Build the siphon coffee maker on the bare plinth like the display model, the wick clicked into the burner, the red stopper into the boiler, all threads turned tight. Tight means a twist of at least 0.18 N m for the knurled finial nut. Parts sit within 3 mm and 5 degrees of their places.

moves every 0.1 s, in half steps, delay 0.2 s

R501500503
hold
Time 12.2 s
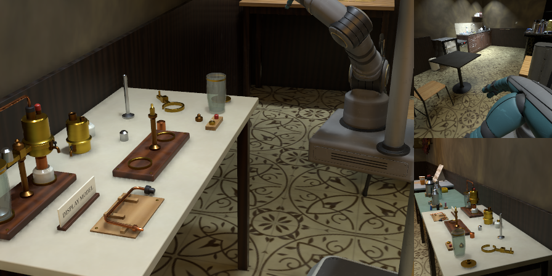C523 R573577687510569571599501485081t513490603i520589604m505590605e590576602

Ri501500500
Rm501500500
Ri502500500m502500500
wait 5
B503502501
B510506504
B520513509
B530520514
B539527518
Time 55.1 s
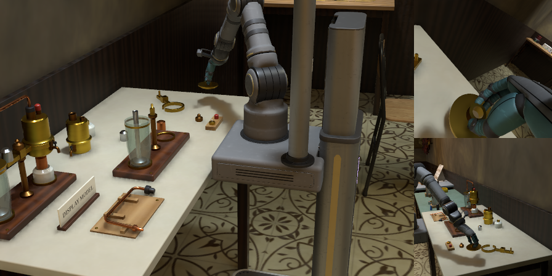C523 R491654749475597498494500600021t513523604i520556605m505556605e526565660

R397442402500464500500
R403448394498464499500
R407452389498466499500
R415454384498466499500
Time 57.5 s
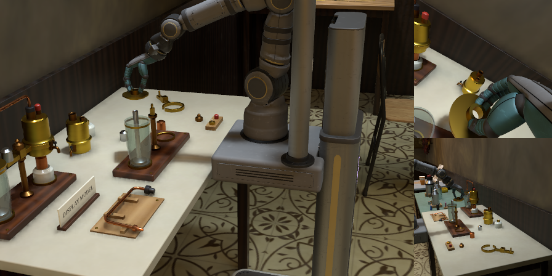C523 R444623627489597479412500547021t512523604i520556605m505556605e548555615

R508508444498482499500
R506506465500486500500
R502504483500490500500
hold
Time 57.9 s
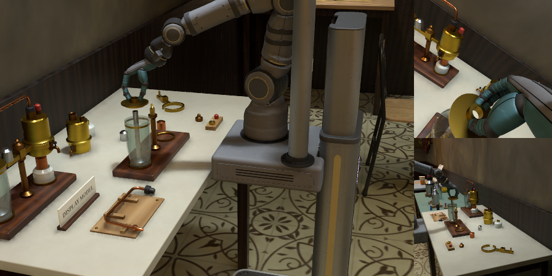C523 R446624610492597478406500535021t512523604i520556605m505556605e550556614

hold
hold
hold
hold
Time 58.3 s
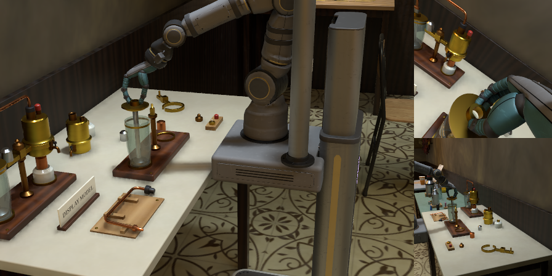C523 R446624609492597478405500532021t512523604i520556605m505556605e550556614

R500500504
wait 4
R497500501503500499500
R498502499
R496504498507500499500
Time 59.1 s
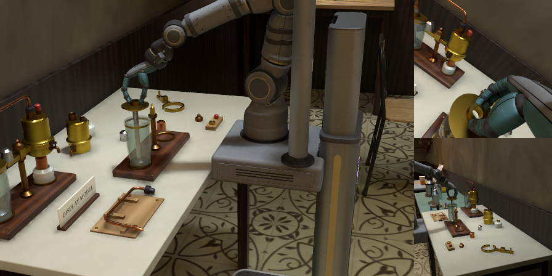C523 R446624609492597478405500532021t512523604i520556605m505556605e550556615

R496504498507500499500
R497504496507500499500
R498502499505500498500
R498502499
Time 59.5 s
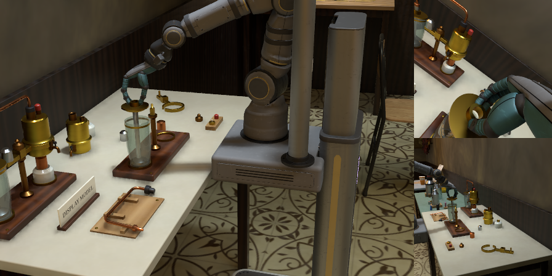C523 R446625609493598481405499532021t512523604i520556605m505556605e549556614

R499502502
R499510502
R499518502
R499526502
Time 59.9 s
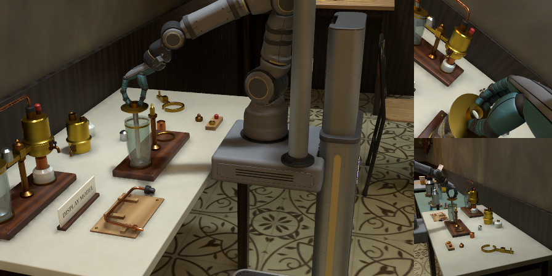C523 R446625608494598483405499532021t512523604i520556605m505556605e549556613

R499528502
R501528503
R503528504
R503530504
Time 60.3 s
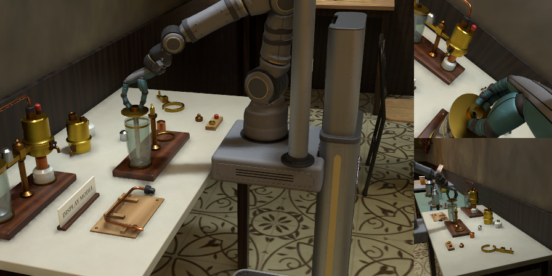C523 R446629608494598483405499532021t512523604i520556605m505556605e547556614

R501528503
hold
R499510502
hold
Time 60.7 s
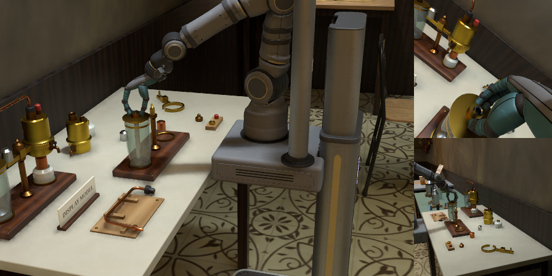C523 R446634608494598483405499532021t512523604i520556605m505556605e545555614

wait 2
R499502502t501508498i500496499m500496498
Rt499500500i500499500m500499500
Rt500499500i500501500m500501500
Rt500499500i500502500m500502500
R499498502t500498500i500503500m500503500
Rt500498500i500503500m500504500
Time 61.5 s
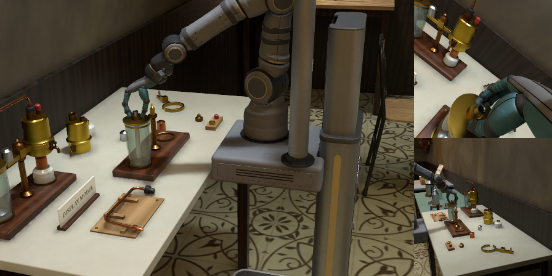C523 R446635608494598483405499532024t512521605i520558605m505557605e545555614

R499494502504500500500t501493500i500506500m500508501
R497492501508500497500t501495500m500505500
R498490499513500495500i500503500m500503500
R497488496517500493500
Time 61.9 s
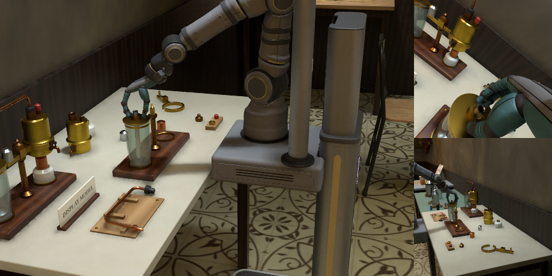C523 R446635608494599484405499532033t512517605i520562605m505563605e545555614

R497488496516500495500
R496490498513500495500
hold
R497496501504500497500
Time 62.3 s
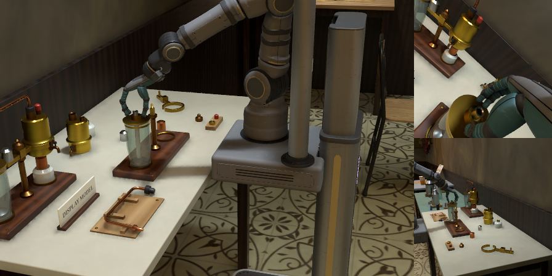C523 R446633608497600493405499532036t513515605i520564605m505564605e545556611

R499498502
hold
hold
Rt500504500i500497500m500498500
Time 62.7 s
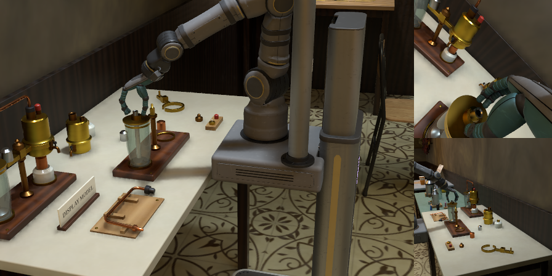C523 R446632608498600495405500532036t513515605i520564605m505564605e545556611

Rt500506500i500495500m500495500
R500500500t500506500i500495500
Rt500505500i500495500m500495500
Rt500505500i500495500m500495500
Rt500504500i500495500m500495500
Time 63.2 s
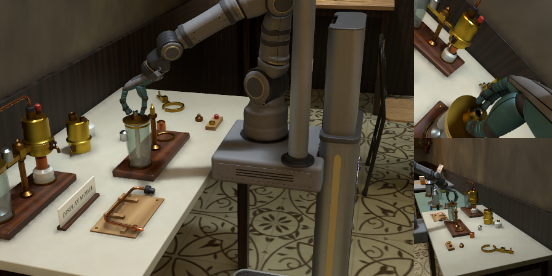C523 R446632608498600495405500532027t513520605i520559605m505560605e545556611

Rt500504500i500495500m500495500
Rt500504500i500495500m500495500
Rt500505500i500495500m500495500
Rt500500499i500495500m501500500
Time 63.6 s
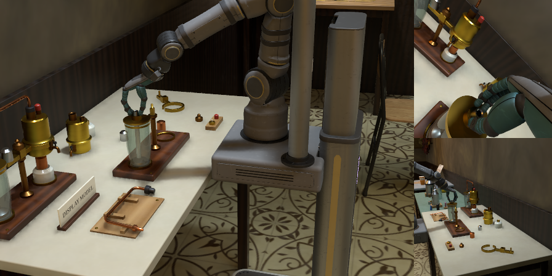C523 R446632608498600495405500532015t513525605i520553605m505554605e545556611

Rt500504499i500499499m500498499
Rt500508498i499498499m500496498
Rt501509498i499498499
Rt501509497m500495498
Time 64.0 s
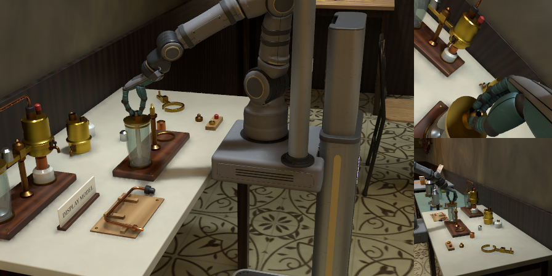C523 R446632608498600495405500532012t513526604i520549605m506554605e545556611

Ri500498499m499494498
Rt501509497i500497499m499493497
hold
hold
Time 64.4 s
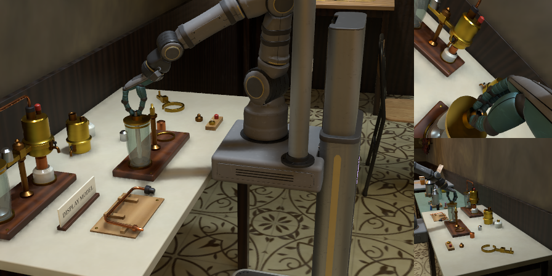C523 R446632608498600495405500532010t513528604i520548604m505554606e545556611

hold
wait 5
R501498503
R501496503
hold
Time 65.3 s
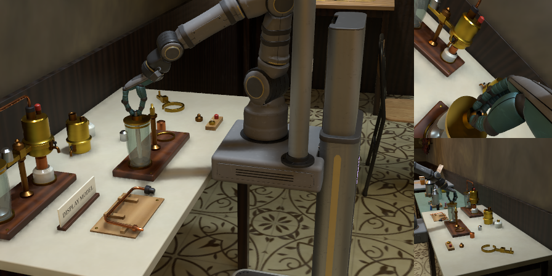C523 R446632608498600495405500532010t513528604i520548604m505554605e545556611

R503496504t499507498m500496499
hold
Ri499497499
Rm500495498
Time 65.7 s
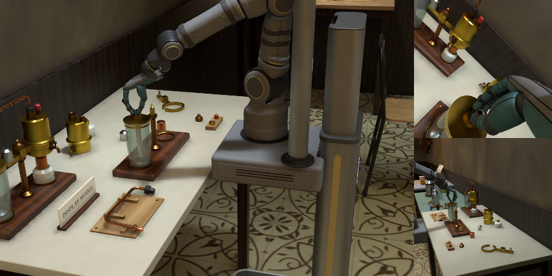C523 R446632608498600495405500532006t513530603i520547604m505552605e545556611

hold
R499498502
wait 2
R499500502502500501500
hold
R500500500504500502500
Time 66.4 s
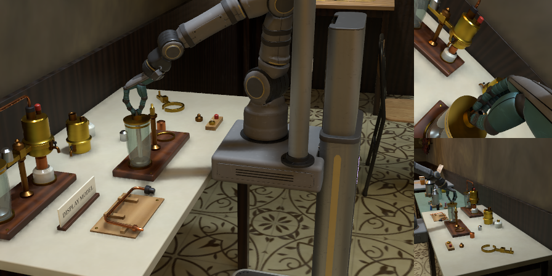C523 R446632608498600495405500532006t513530604i519546604m505552605e546556611

R498500499
R498500499504500502500
R498500499
R498500499504500500500
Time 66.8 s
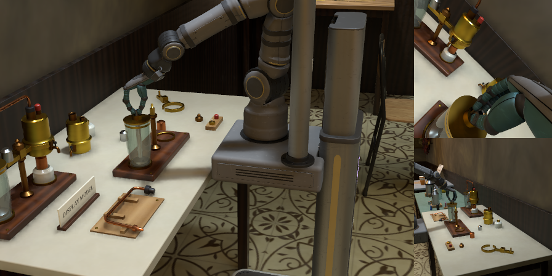C523 R446632608497600497405499532006t513530604i519546604m505552605e546556610

hold
hold
hold
hold
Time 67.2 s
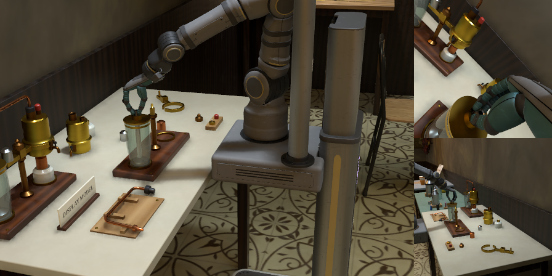C523 R446632607497600499405498531006t513530604i519546604m505552605e546556609

hold
hold
R499500502501500503500
hold
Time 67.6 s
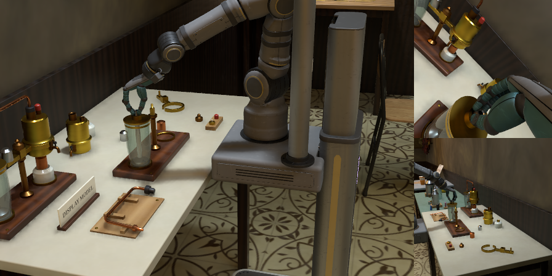C523 R446632607497600499405498532006t513530604i519546604m505552605e546556609

hold
R499500502502500501500
hold
hold
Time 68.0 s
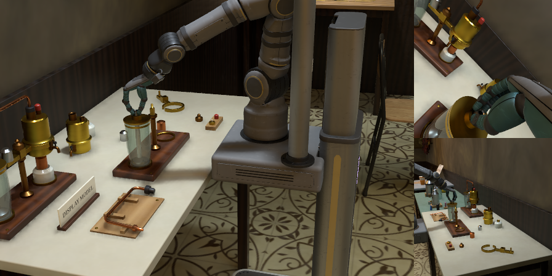C523 R446632607496600500405496531006t513530604i519546604m505552605e546557608

hold
hold
R501500503503500499500
hold
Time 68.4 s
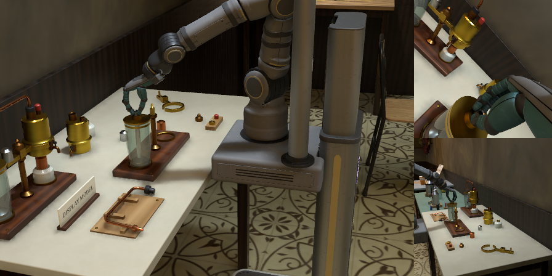C523 R446632607496600500405496531006t513530604i519546604m505552605e546557608

hold
R499500502500500500500
R499502502
hold
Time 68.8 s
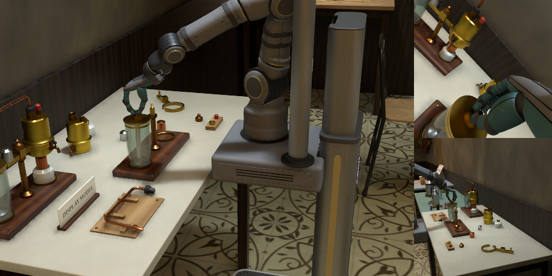C523 R446632607496600501405496531006t513530603i519546604m505552605e546557608

hold
R499498502t500508498m500493497
R499496502t500509497i500497499
Rt500510497i500496499m500492497
Rt500506498i500498499m500494498
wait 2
R499498502498500499500t499507498m500493497
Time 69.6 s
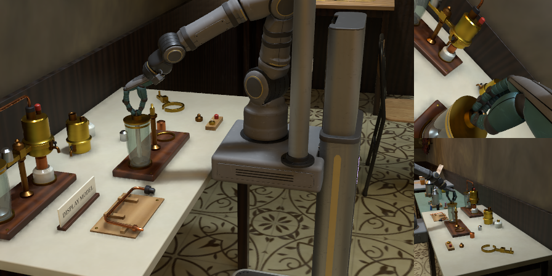C523 R446632607496600501405496531005t513531604i520545604m505552605e546557608

hold
hold
hold
R499500502
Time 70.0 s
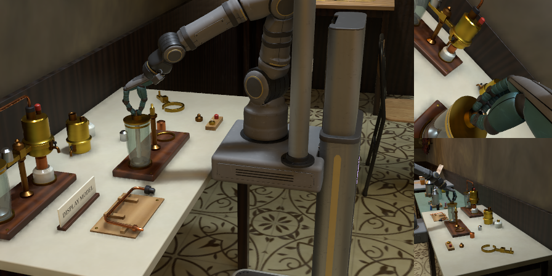C523 R446632607496600501405496531006t513530604i520546604m505552605e546557608

hold
R499502502
hold
R499502502
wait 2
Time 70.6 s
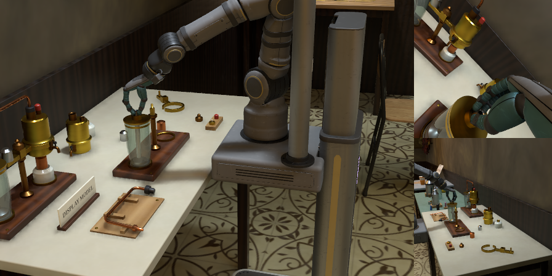C523 R446632607497600501405497531006t513530604i520546604m505552605e546557608

R498498504t500506498
R498496504t500504499i500501501m500495498
Rt500503499
Ri500501501m500496499
Rt499502499
Rm500497499
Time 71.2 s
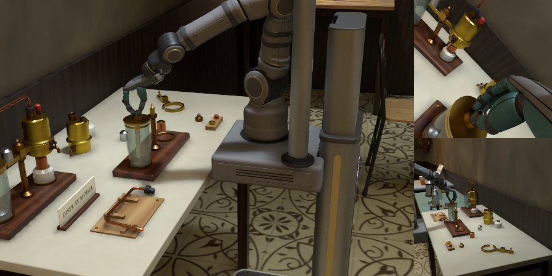C523 R446632607497600501405497531007t513530604i520547605m505552605e546557608

hold
hold
R501500503499500502500t500503500
hold
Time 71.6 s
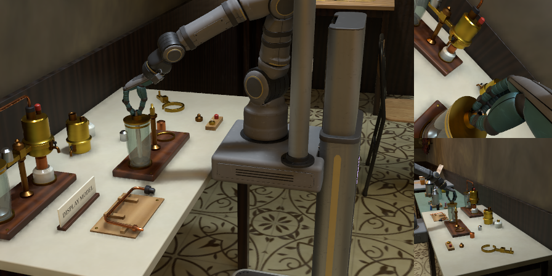C523 R446632607497600501405497531008t513529604i520547605m505551605e546557608

hold
hold
R499500502
hold
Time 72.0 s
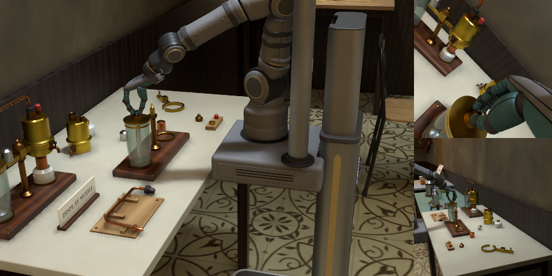C523 R446632607496600500405496531008t513529605i520547605m505551605e546557608

hold
hold
R497498501
hold
hold
R499498502
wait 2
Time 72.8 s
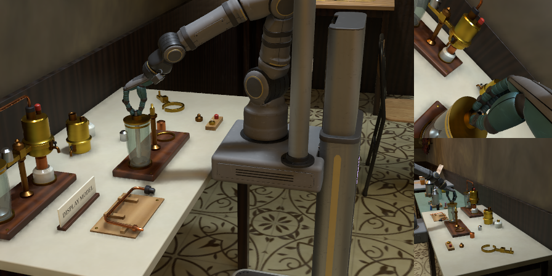C523 R446632607496600500405496531008t513529605i520547605m505551605e546557608

hold
R499500502499500497500
R498500504497500496500
R498500504496500496500
hold
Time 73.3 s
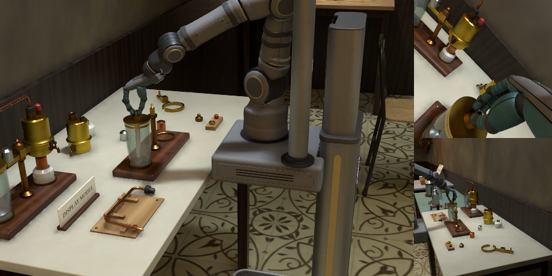C523 R446632607496600500405496531008t513529605i520547605m505551605e546557608

hold
hold
R499496502
hold
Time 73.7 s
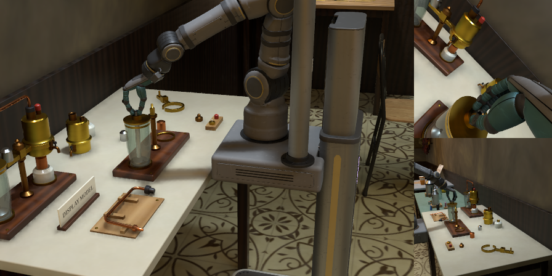C523 R446632607498600498405498531008t513529605i520547605m505551605e545556609

hold
hold
hold
R501500503501500498500
R501500503499500497500
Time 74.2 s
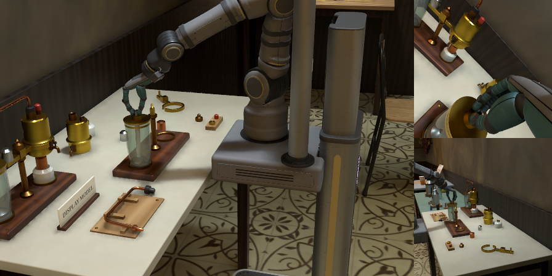C523 R446632607498600498405498532008t513529605i520547605m505551605e545556609

hold
R498500504499500497500
hold
hold
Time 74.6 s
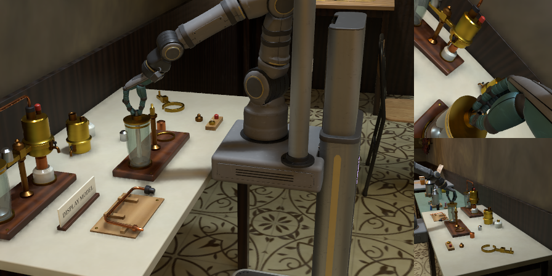C523 R446632607499600498405500532008t513529605i520547605m505551605e545556610

R499498502
hold
R499498502498500499500
R499500502496500494500
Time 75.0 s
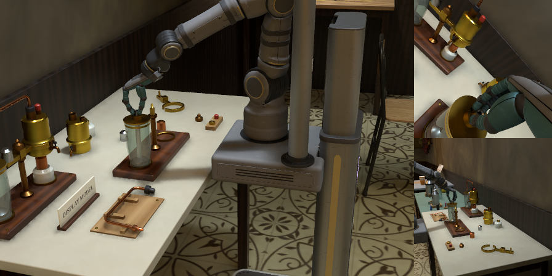C523 R446632607500600498405500531008t513529605i520547605m505551605e545556610

R497500501
R497500501496500494500
hold
hold
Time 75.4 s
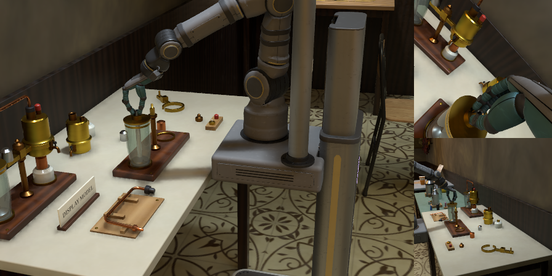C523 R446632607502600497405503532008t513529605i520547605m505551605e543556611

Rt501503499m500498499
hold
hold
R501500503t500504499i500499500m500496499
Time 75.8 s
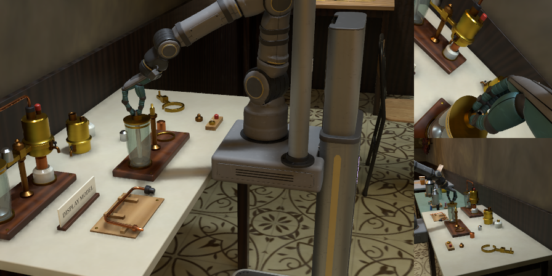C523 R446632607503600496405504532008t513529605i520547605m505551605e543556612

hold
hold
R499500502
hold
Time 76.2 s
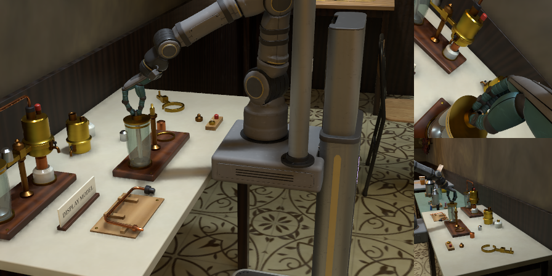C523 R446632607503600496405504532007t514529605i520547605m505551605e543556612

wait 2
Rt500502500m500499500
Rt500501500m500499500
Rt500499500i500501500m500501500
Rt500498500i500502500m500502500
Rt500497500i500503500m500503500
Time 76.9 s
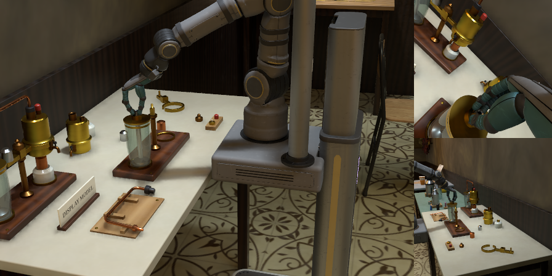C523 R446632607503600496405504532008t514528605i520547605m505551606e543556612

Rt500497500i500504500m500503500
Rt500492499i500511500m500508499
Rt499492499i500511500m500508499
Rt499494500m500506500
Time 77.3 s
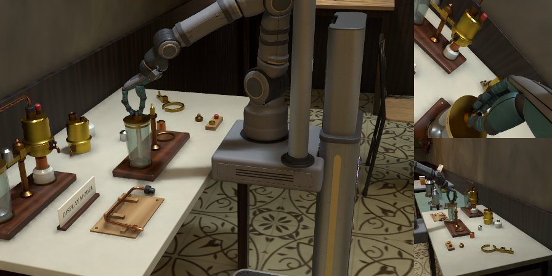C523 R446632607503600496405504532014t514525605i520550605m505554606e543556612

Rm500502500
hold
hold
hold
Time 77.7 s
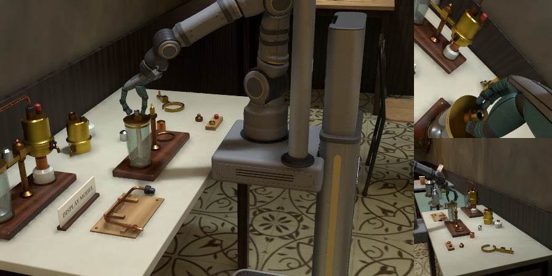C523 R446632607503600496405504532030t513518605i520560605m505561605e543556612

hold
R499498502t500507500i500496500m500495500
R499496502
Rt500507499i500496500m500495500
Rt500506499i500496500m500495500
Rt500505500i500496500m500495500
Rt500503500i500496500m500495500
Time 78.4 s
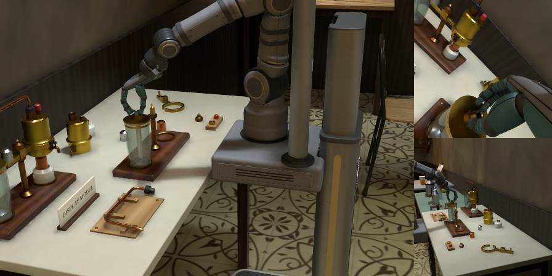C523 R446632607503600496405504531019t513525605i520556605m505556605e543556612

Rt500503500i500495500m500495500
Rt500499500i500495500m500499500
Ri500495500
Rt500504499i500499500m500498499
